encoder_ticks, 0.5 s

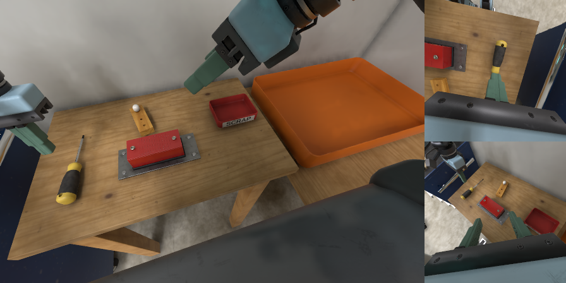R joints 148 49 -83 131 98 -65 39, 416 -79 262, 42 51 -74, 77 -64 0, 60. L joints 138 47 -101 101 110 -94 -130, 488 246 107, -15 -1 -99, 4 100 -2, 0. Torso joints 368. Base. Camera 198 -22 399, 56 -17 -81, -30 -96 0
3733,2609,1109,3542,3162,1312,2495,60,3615,2582,894,3192,3297,975,570,0,368,0,0,2048

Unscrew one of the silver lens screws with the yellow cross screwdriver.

3733,2609,1109,3542,3162,1312,2495,60,3617,2610,891,3266,3234,1019,623,40,368,0,0,2048
